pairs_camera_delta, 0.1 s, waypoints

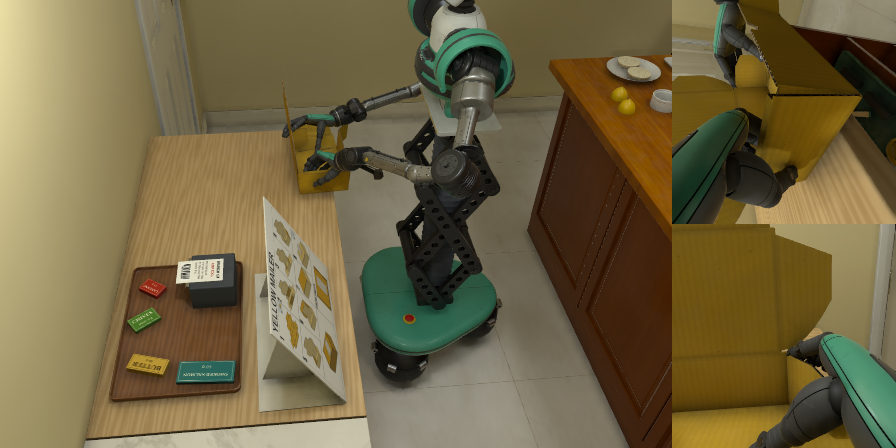R -114 -266 2119, -49 86 -10, -85 -50 -14, 96, tips 19 -14 123, 20 100 126, 4 106 126, -13 107 122, -28 105 102. L -64 -126 1957, -65 64 42, 16 65 -75, 4, tips 18 -42 121, 22 -61 124, 4 -61 123, -13 -61 122, -28 -62 109. Base. Camera 2126, 0 -75 -66

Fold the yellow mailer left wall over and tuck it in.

R: position x=+0 y=+12 z=+10 rotation rx=+2.0 ry=-0.8 rz=+0.9 grip=-1 thumb thumb_x=-27 thumb_y=-2 thumb_z=-6 index index_x=+1 index_y=-7 index_z=+2 middle middle_x=+0 middle_y=-1 middle_z=+0 ring ring_x=+0 ring_y=+0 ring_z=+0 little little_x=+0 little_y=+0 little_z=+0 | L: position x=-2 y=-8 z=-2 rotation rx=+0.4 ry=-0.1 rz=+0.2 grip=-3 thumb thumb_x=+2 thumb_y=-31 thumb_z=-18 index index_x=-1 index_y=+15 index_z=-6 middle middle_x=+0 middle_y=+7 middle_z=-3 ring ring_x=+0 ring_y=+5 ring_z=-2 little little_x=+0 little_y=+0 little_z=+0 | base forward=+0 left=+0 turn_left=+0.0
